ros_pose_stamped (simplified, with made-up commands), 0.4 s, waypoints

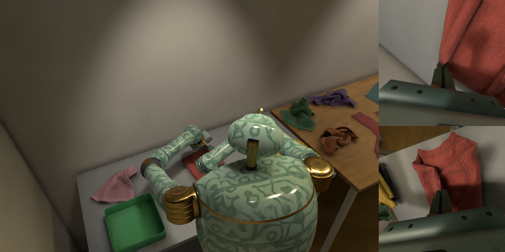R 335 -5 63, 4 -45 -89, -26 86 -44, 2. L 629 8 37, 32 -42 -85, -24 83 -50, 3. Base. Camera -474 296 1152, 75 -14 -64, -22 -97 -6
right_pose: {position: {x: 0.3351, y: -0.0052, z: 0.0630}, orientation: {x: 0.133, y: -0.964, z: 0.232, w: 0.012}}
right_gripper: {position: 0.0025}
left_pose: {position: {x: 0.6286, y: 0.0082, z: 0.0365}, orientation: {x: -0.160, y: 0.949, z: -0.241, w: 0.128}}
left_gripper: {position: 0.0035}
base: {forward: 0.0000, left: 0.0000, turn_left: 0.000}

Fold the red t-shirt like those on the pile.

right_pose: {position: {x: 0.3338, y: -0.0031, z: 0.0493}, orientation: {x: 0.132, y: -0.961, z: 0.244, w: 0.010}}
right_gripper: {position: 0.0015}
left_pose: {position: {x: 0.6278, y: 0.0093, z: 0.0307}, orientation: {x: -0.162, y: 0.944, z: -0.259, w: 0.127}}
left_gripper: {position: 0.0010}
base: {forward: 0.0002, left: 0.0001, turn_left: 0.000}
